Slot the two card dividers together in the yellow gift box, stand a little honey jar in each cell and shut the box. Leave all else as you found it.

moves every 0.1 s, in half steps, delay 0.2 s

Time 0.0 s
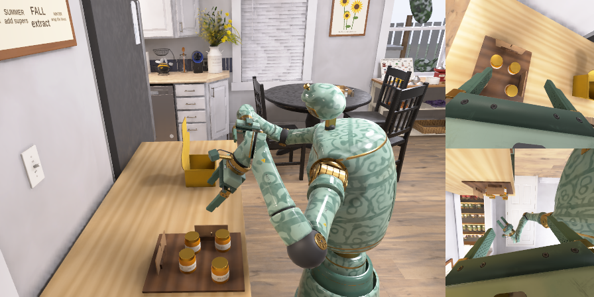C523 R525630562500534406597522509110e579653637 L483626451440579514500482598110e543629394

hold
R502496499 L502496499
R502490499e503486501 L502490499e503488498
R503480498e507474501 L502480499e507476496
R504472500e509464500 L504472500e511466496
R503466501501500502500e511456499 L504466500501500502500e515456494
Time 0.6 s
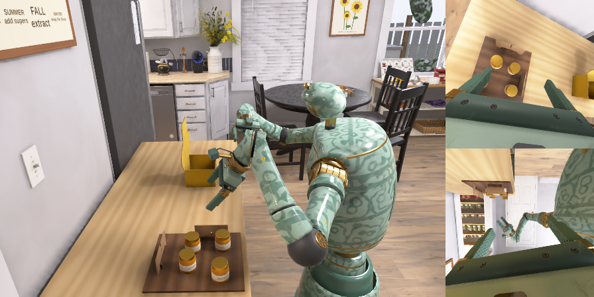C523 R525629562501534406597522509110e579652637 L483624450440579514500482598110e544628394

R502458499e510450497 L503458501e517446493
R502450499e507446496 L502452499e518434492
R502448499e506446494 L502446499e521426493
R503452501e509448495 L503452501e519430494
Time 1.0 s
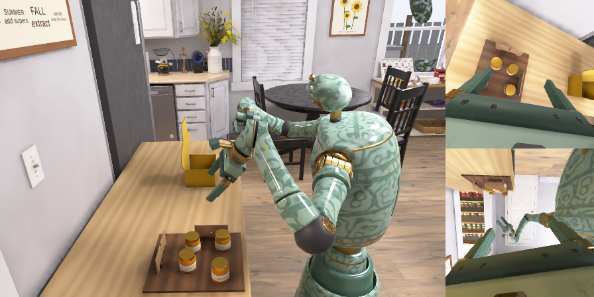C523 R525619562500534406597523509110e581639636 L484614450440578514499482598110e548614392

R501458502e509450495 L503456501e518436495
R500462500e509454495 L500460500e518438495
R502464499e508456493 L500462500e518442495
R502460499e508454493 L502460499e518440495
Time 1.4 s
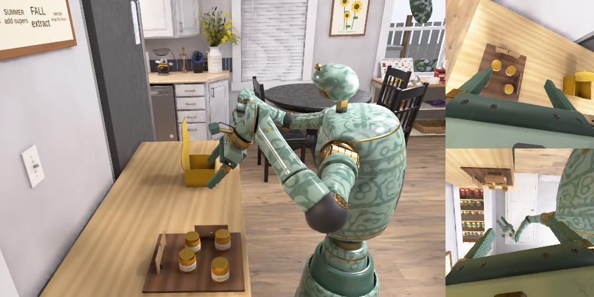C523 R525609562500534406597523509110e583628635 L484605450440579514499482598110e552598391

R500456500e508450493 L503458501e519434496
R500456500e506448494 L502454499e519430496
R502460499e509452495 L500458500e517436497
R500458500e507452496 L501458502e515436498
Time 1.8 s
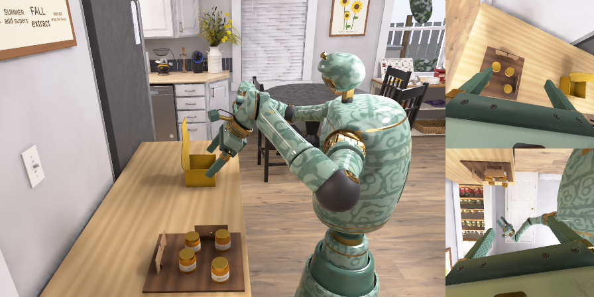C523 R525600562501534406597523509110e584617633 L484595450440578514499482598110e557583390

R500458500e506454494 L500460500e513438499
R500458500e506452494 L500458500e513436499
R502456499e506450494 L502456499e514434501
R501458502e507452496 L503456501e512440500
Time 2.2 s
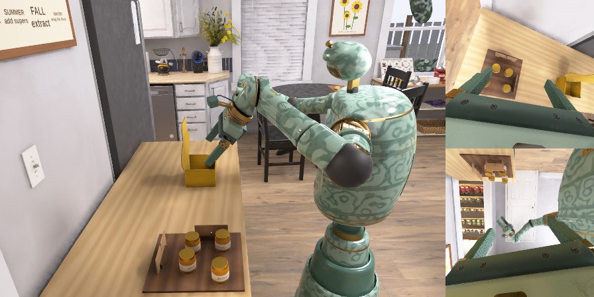C523 R525591562500534406597523509110e586607632 L484586450440578514499482598110e560569390

R501460502e505454497 L501458502e510442501
R500460500e504456495 L500460500e510444501
R500460500e504454495 L500460500e508444502
R502460499e504454495 L500458500500500500500e508444502
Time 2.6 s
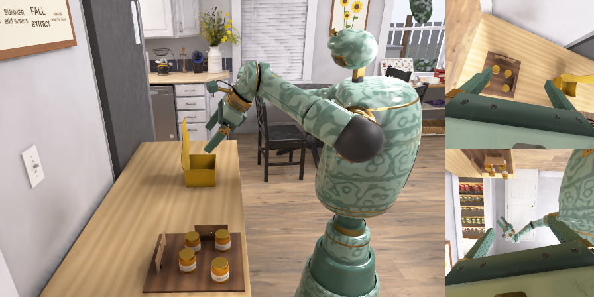C523 R525583562500534406597523509110e586599631 L484578450440578514499482598110e562559390

R502458499e504456495 L500458500e508446502
R500460500e503456496 L500460500e507448501
R498462501e504456495 L500462500e507450501
R500460500e503454496 L502460499e508446502
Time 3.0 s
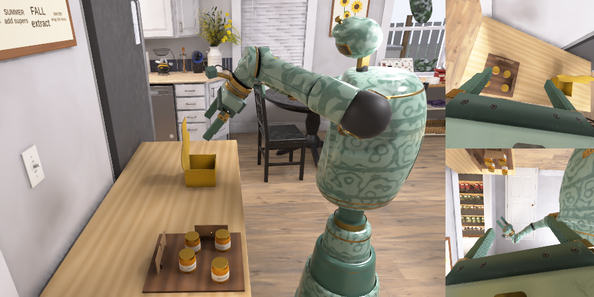C523 R525574562500534406597523509110e587589630 L484569450440578514499482598110e564546391

R500460500e503456496 L502460499e506448503
R500462500e503458496 L500462500e504450503
R500462500e503456498 L501460502e504448503
R500462500e503456498 L501462502e505448502
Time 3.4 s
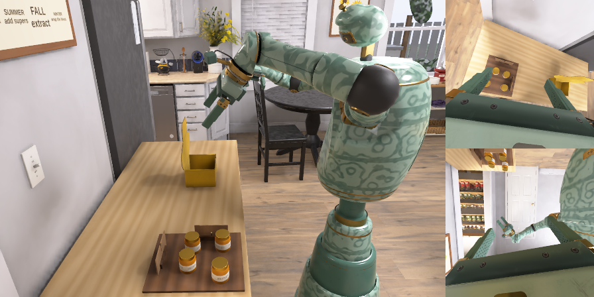C523 R525564562500534406597523509110e588577629 L484560450440578514499482598110e566532391

R501468502e506460499 L500468500e503452501
R502476499499500498500e504468500 L500476500e503462501
R500484500e503480501 L500486500e503476501
L500494500
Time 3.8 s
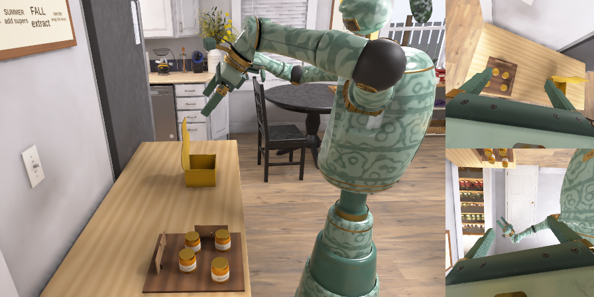C523 R525557562501534406597523509110e589568629 L483553451440578514499482598110e566521392

hold
hold
hold
hold
L502498499499500498500
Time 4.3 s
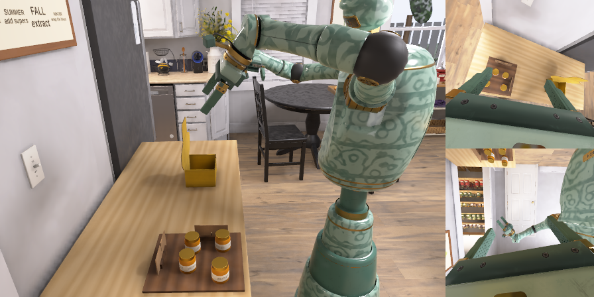C523 R525557562501533406597522509110e589567629 L483553451440578514499482598110e567520392

hold
R498494497496502500500
R496486493491504500500
R497480490488506500500e504502503
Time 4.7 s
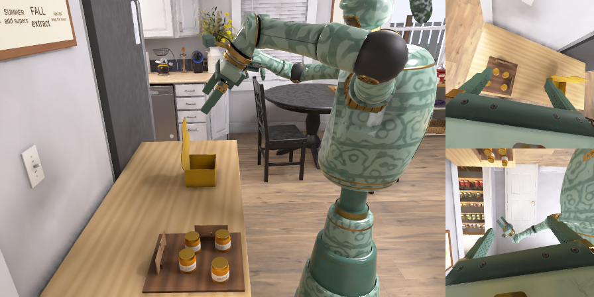C523 R524556562500532405597523508110e589567629 L483553450440579514499482598110e567520392

R493472488483508498500e505500504
R490464487478508498500e504504503
R489458488473510497500e505508502
R485450490467514494500e509510504
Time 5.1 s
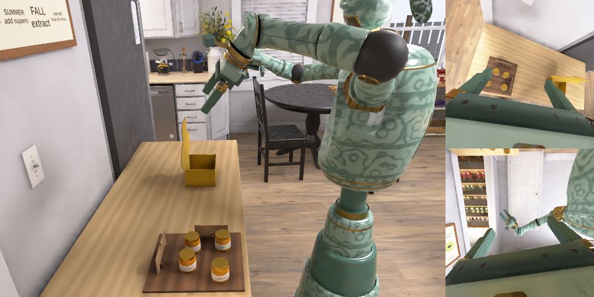C523 R523550559495521402598522500110e590568629 L483553450440579514499482598110e567520392

R480442493460516490500e509512504
R477436499455518486500e508516502
R473432509452520481500e511516503
R469430518448520477500e511516503
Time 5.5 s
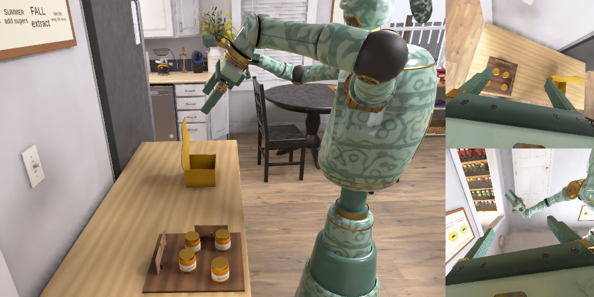C523 R518538558484493401598512484110e591570630 L483553450440579514499482598110e567520392

R464434530445522471500e511518503
R456440541441522464500e513520502
R452450553437522457500e513518502
R444470564437520449500e513520502
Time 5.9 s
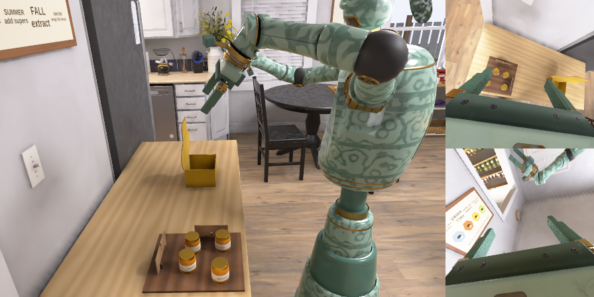C523 R511526562467465412594486470110e593572630 L483553450440579514499482598110e567520392

R440490568436520444500e513520502
R439514571435518438500e515520503
R442542567437516432500e515520503
R447570560439514429500
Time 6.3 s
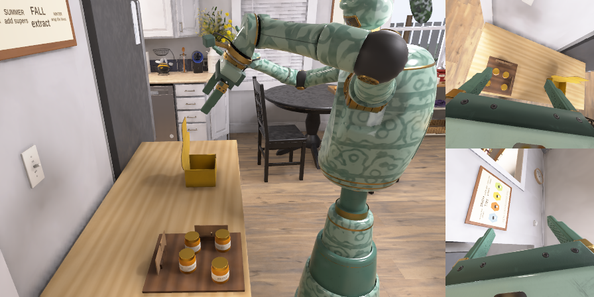C523 R497521578434449444570432479110e596576631 L483553450440579514499482598110e567520392

R454594549443512424500
R469614538449510421500e517518502
R486634528452510419500e517518502
R505646518458508418500e520518503
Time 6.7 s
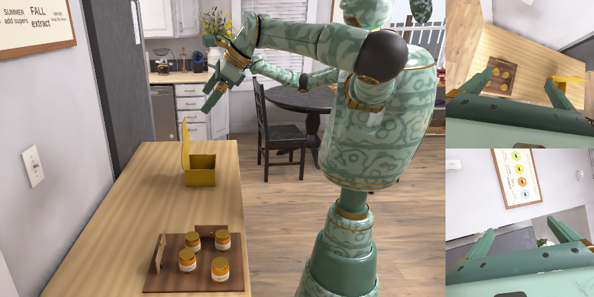C523 R487541589408477468520403511110e600581632 L483552450440579514499482598110e567520392

R526654509467506417500e521516504
R544656505475504420500e522514506
R562652504481504421500e525514507
R580642503487502425500e527512508
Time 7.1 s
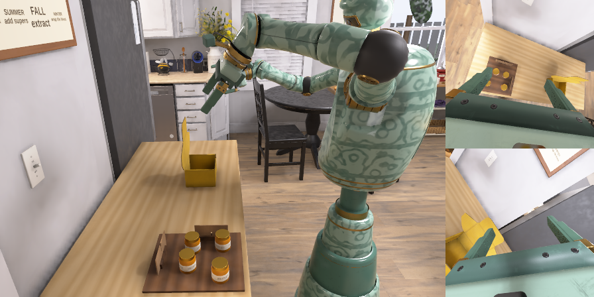C523 R492574591408528473463415537110e605585632 L483553450440579514499482598110e567520392

R593630505492498429500e527510508
R598616507495494434500e527510508
R601600507498492439500e526508506
R601584507499492445500e525506507
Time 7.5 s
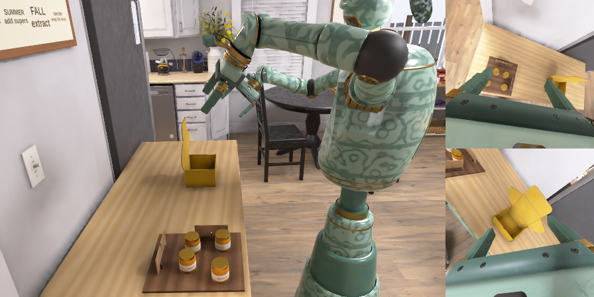C523 R511603592434568468426448543110e611588634 L483553450440579514499482598110e567520392

R596568508500490452500e524506505
R588554510501490458500e519504505
R578542509503490464500e516502505
R568534507503490469500e513502502
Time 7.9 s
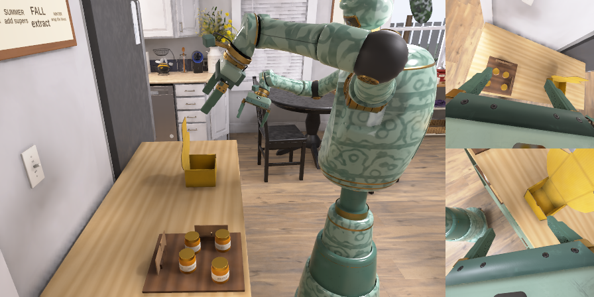C523 R532619594465587465410479537110e617590635 L483552450440579514499482598110e567520392

R557524507501490474500e510502501
R543516508501492481500e508502502
R531512506502494487500e505500502
R518506504501496493500e503498501
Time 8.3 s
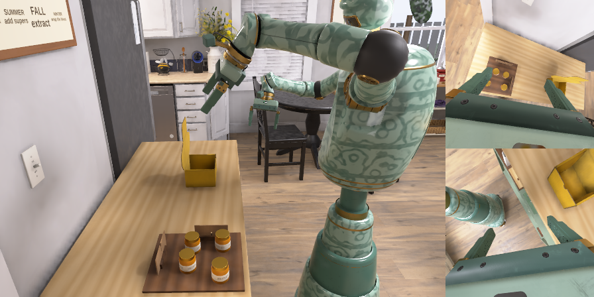C523 R545625595485592464405496531110e621590636 L483553450440579514499482598110e567520392

R510502501500498496500
hold
hold
hold
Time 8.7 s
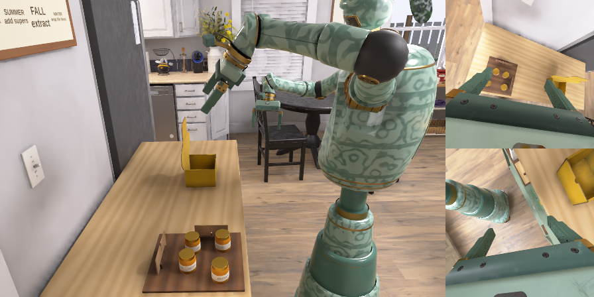C523 R548626596489593464404500529110e621590636 L483552450440579514499482598110e567520392

B501500501
R500500500 B504499503
B508498506
B512498509
B516498511
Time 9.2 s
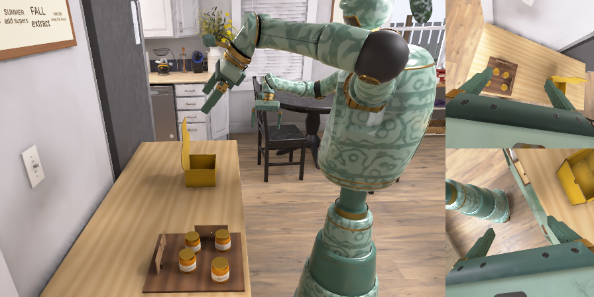C523 R546626596489593464404500528110e618590637 L483552450440579513498482598110e566520392

L498500501 B519497514
B522496516
B525495518
B527495520
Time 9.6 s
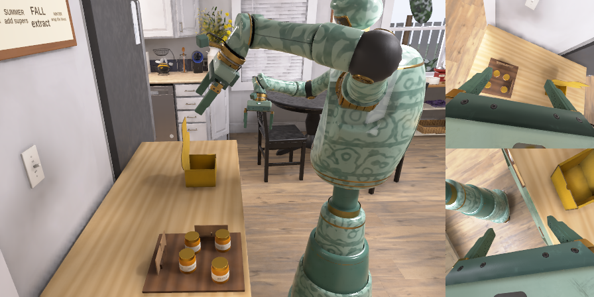C523 R535626597491593464403500524110e606590641 L478552448440579511494482598110e564520394

B529495521
B530495522
B531495523
B531495523
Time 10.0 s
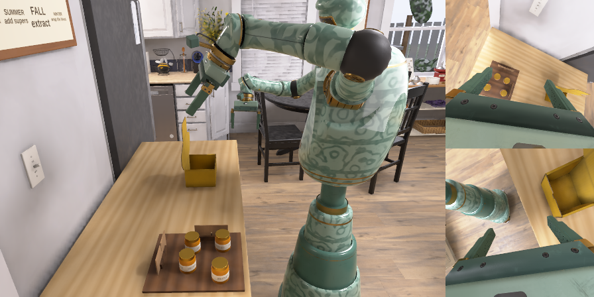C523 R518626597493593463402500518110e587590646 L471552446439579507488482598110e561520397

B530495522
B530495521
B528495520
B526496519
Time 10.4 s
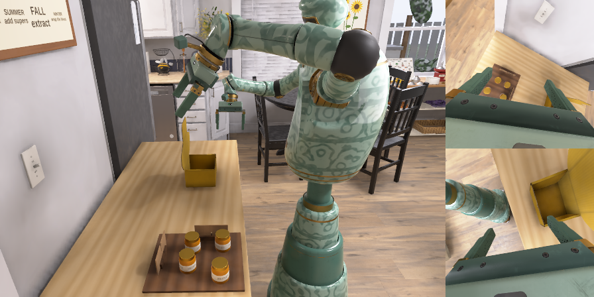C523 R501626597496593463401500511110e566590650 L464552442439579503481482597110e557520400

B523496517
B520497515
B517497513
B514497510
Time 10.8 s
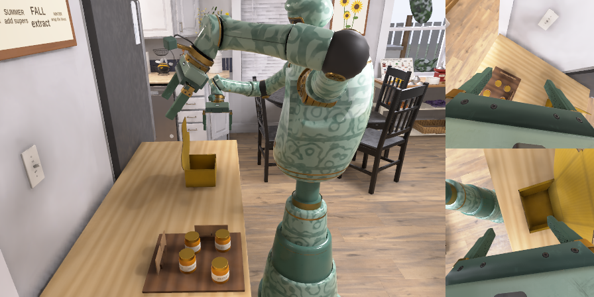C523 R489626595498593463400500506110e553590651 L459553439439579500477482596110e554520401

B510498507
B505499504
hold
hold
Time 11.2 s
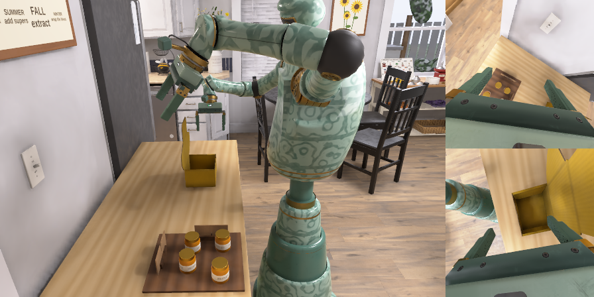C523 R481626595499593463400500503110e542590652 L456553438439579498474482595110e552520403

hold
hold
hold
hold
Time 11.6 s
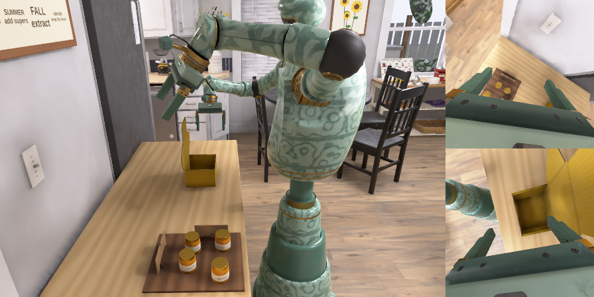C523 R482626594499593463400500503110e542590652 L457552438439579498474482595110e552520403

hold
L502500499
L498502492500498500500
L492510477500496500500
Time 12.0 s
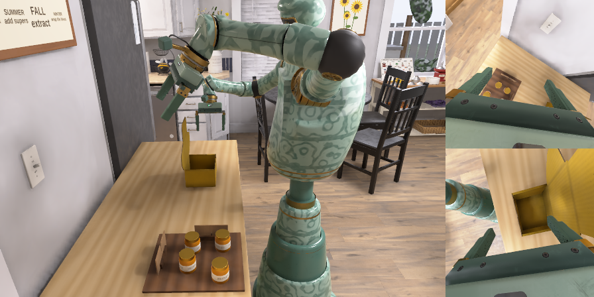C523 R482626594499593463400500503110e542590652 L457552438439579498474482595110e552520402

L485520458501492502500e497536486
L482534439501488502500e494554481
L479550422502484499500e491568480
L479568411500480496500e487580482
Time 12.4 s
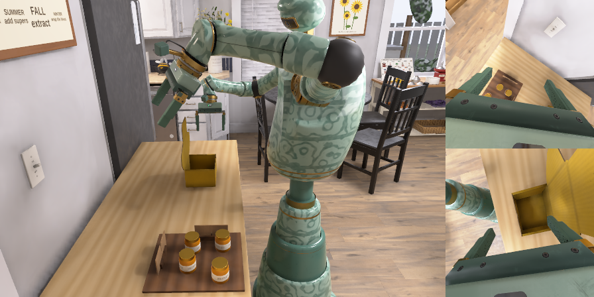C523 R482626594499593463400500503110e543590652 L454557429438579495469481593110e552527400

L482590407501478493500e487594485
L485610408501474490500e485602490
Re499502498 L489624415505470488500e481610499
L495636427510466485500e480618509
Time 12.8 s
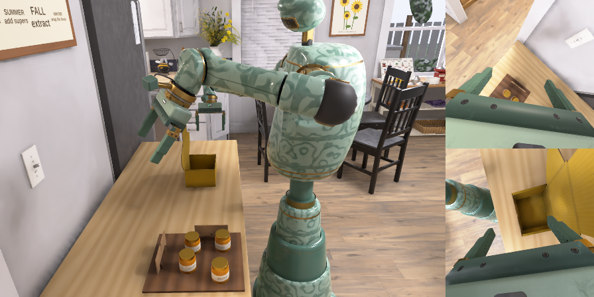C523 R482626594499593463400500503110e542590652 L450576409444582487454482587110e548547397

L494634453519462485500e467620523
L497636479530454483500e463620537
L494628506539450483500e456610548
L492622534546450481500e448602559
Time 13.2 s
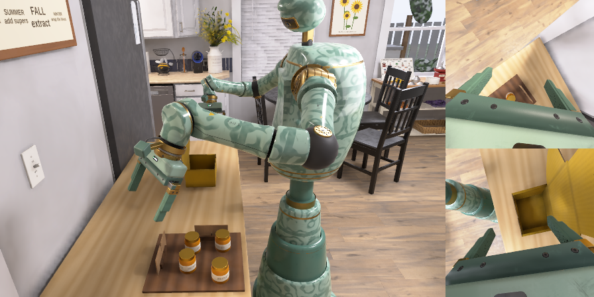C523 R482626594499593463400500503110e542590652 L449606398458590487429477566110e542573401

L488614564547452478500e443590569
L486604586545458474500e440576577
L486590602542464472500e440560580
L488576613537472472500e444548580
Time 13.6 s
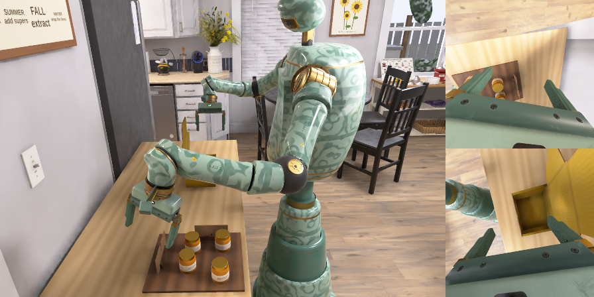C523 R482626594499593463400500503110e542590652 L446631410475597508408474528110e530592416

L490562613531480473500e449536577
L495548606526486474500e456524568
L499534595519490478500e464516559
L499522576513494483500e474510547
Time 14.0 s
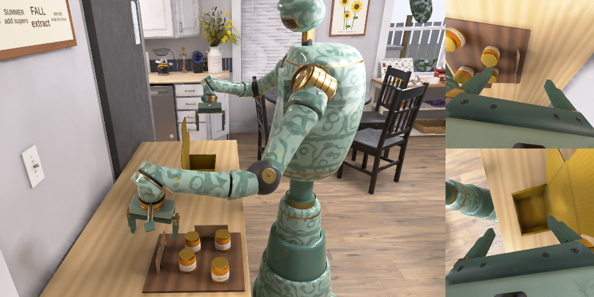C523 R482626594499593463400500503110e542590652 L444646435493595530401490507110e519601433

L501514555509496488500e482506533
L501506530505498493500
L501502511
hold
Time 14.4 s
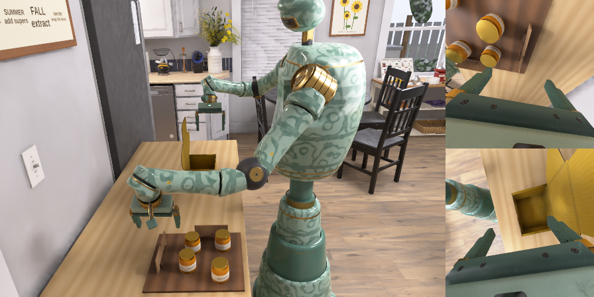C523 R482626594499593463400500503110e542590652 L444649447501593537400500503110e514602440

hold
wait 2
L499520498502500499474
L496546497502500499460
L495566498503500501460
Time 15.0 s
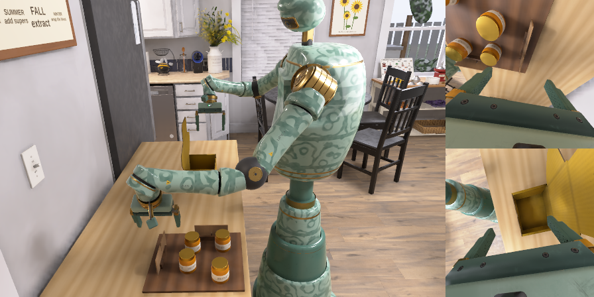C523 R482626594499593463400500503110e542590652 L444650447501593537400500503110e514602441

L492578498501498502460
L494574497500498500467
L496558497
L499544498
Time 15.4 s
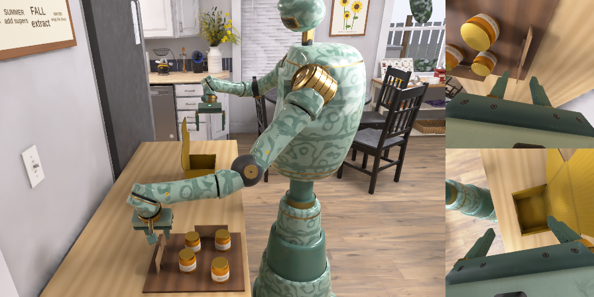C523 R482626594499593463400500503110e542590652 L442665447502592539400501502026e509599445

L499534498
L497520499
hold
hold
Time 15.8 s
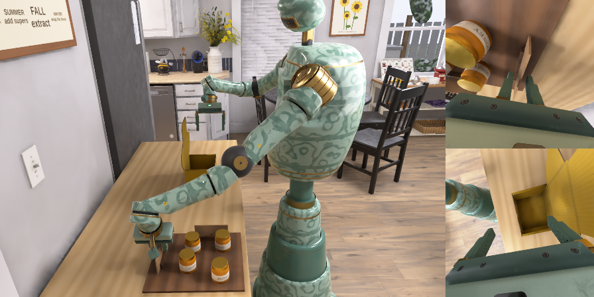C523 R482626594499593463400500503110e542590652 L442674447502592539400501502026e503593448

L502498499498500501474
hold
hold
hold
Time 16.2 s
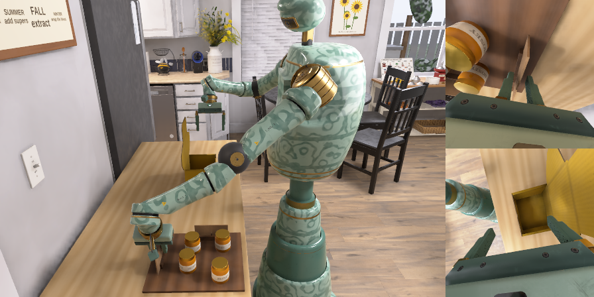C523 R482626594499593463400500503110e542590652 L442674447502592538400501502008e504595447

hold
hold
L498476501
L498448501
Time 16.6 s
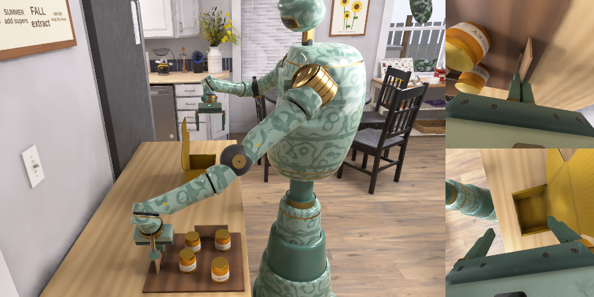C523 R482626594499593463400500503110e542590652 L442674447502592538400501502003e504595447

L502422499
L504410503
L509412525
L514424554
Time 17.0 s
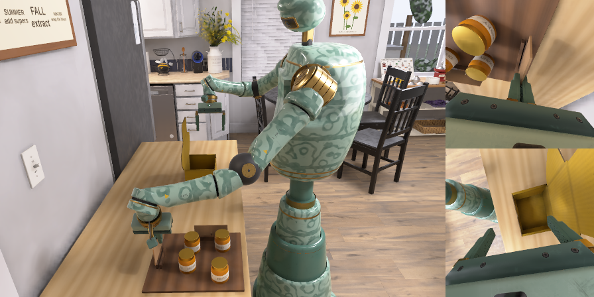C523 R482626594499593463400500503110e542590652 L442659447501593538400500502003e512602443

L521456582
L527486600503502496500
L526498607
L526500607e516532541
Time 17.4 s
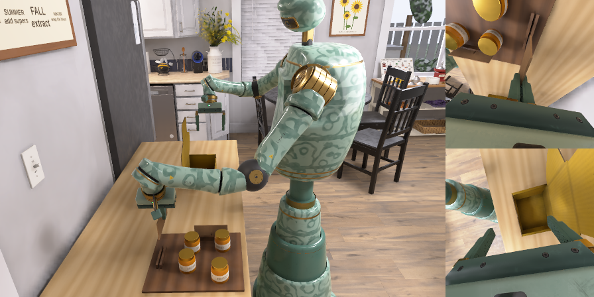C523 R482626594499593463400500503110e542590652 L446649463501593538400500502002e517608446

L527500609
L527500609
L524498608
L525498605e508518551
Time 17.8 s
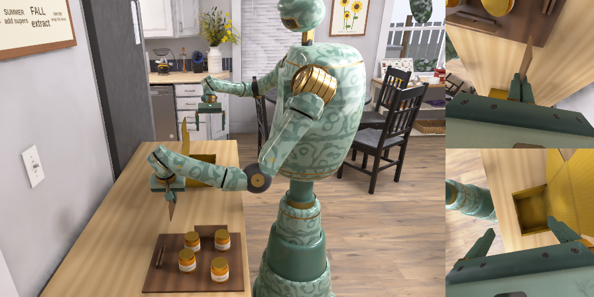C523 R482626594499593463400500503110e542590652 L451649487502593538400501502002e520614455

L525498605e508516555
L525500605e506512556
L525500605e505508557
L525498605e505504557
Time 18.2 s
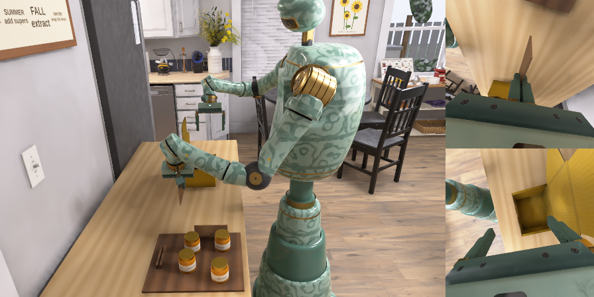C523 R482626594499593463400500503110e542590652 L456650510502592538400501503002e522617466

L523498602503502501500e503502558
L522498596
L519498574
L512498550500500500500
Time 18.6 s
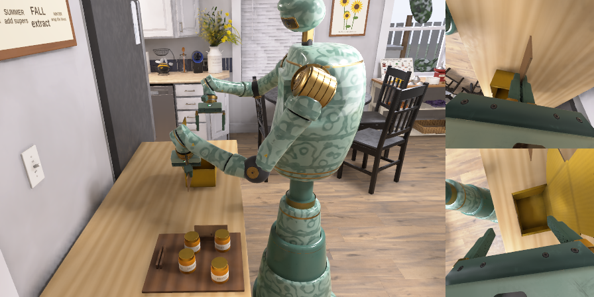C523 R482626594499593463400500503110e542590652 L461650530502592539400501504002e522618476

L507498524
L501500506
hold
hold
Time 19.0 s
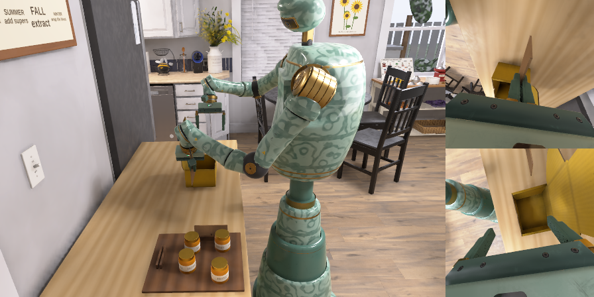C523 R482626594499593463400500503110e542590652 L463649540502592539400501504002e522617483

L502498499
B500496500
B499488500
B497480501
B496472501
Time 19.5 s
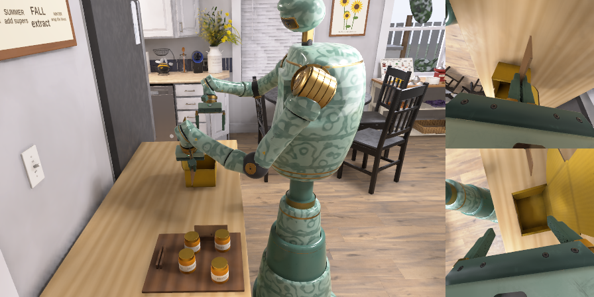C523 R482626595499593463400500503110e543590654 L463650540502592539400501504002e523617485

B496466501
B495462501
B494458501
B495456501
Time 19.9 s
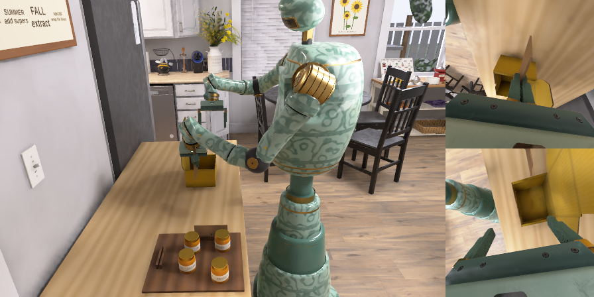C523 R485626608499593463400500503110e546590668 L466649553502592539400501503002e527617499

B495457501
B495459500
B495463500
B496469501
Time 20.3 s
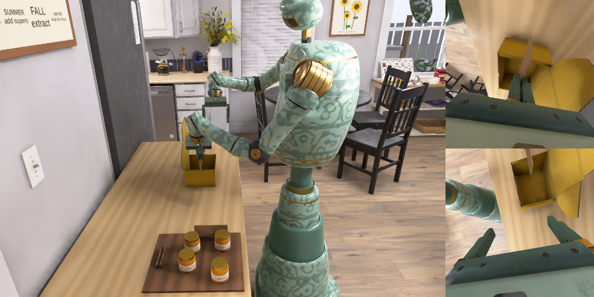C523 R489626627499593463400500503110e550590687 L471650572502592539400501503002e531617517

B497476501
B498483500
B499491500
hold
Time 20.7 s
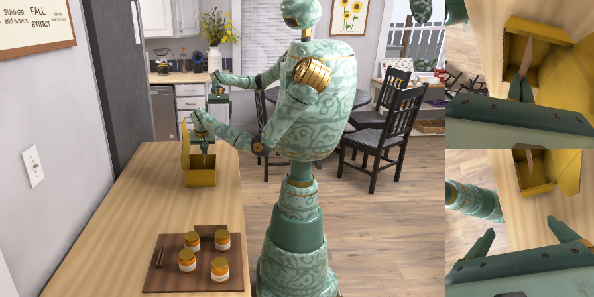C523 R492626639499593462400500503110e552590697 L473649584502592539400501503002e533617528

hold
hold
hold
hold
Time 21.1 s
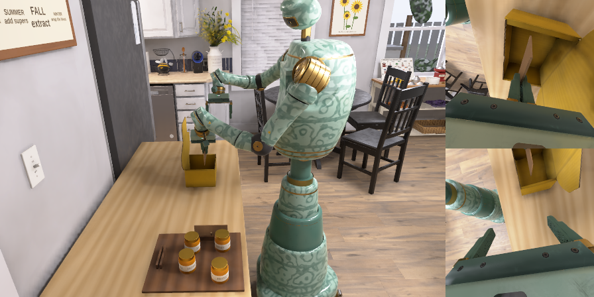C523 R492626640499593463400500503110e552590698 L474649585502592539400501503002e534617528

hold
hold
R491512484498500501489 L485510506498500501500
R478526469497500499470 L471522514
